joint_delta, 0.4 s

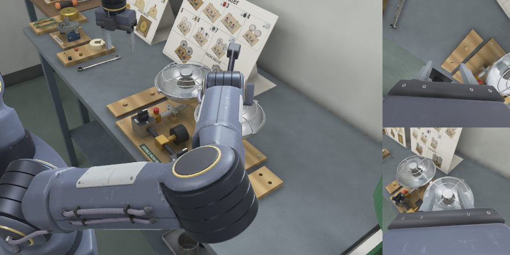R joints 48 49 70 107 109 -26 5, 565 -106 200, 56 55 -62, 71 -70 1, 54. L joints 31 30 32 90 -39 69 -133, 488 319 164, 0 1 -100, 55 -83 -1, 68. Torso joints 569. Base. Camera 39 -691 765, 44 62 -65, 81 -58 -1

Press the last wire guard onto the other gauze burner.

R681463649583595460410500 L499501500499499500500500 B500500500
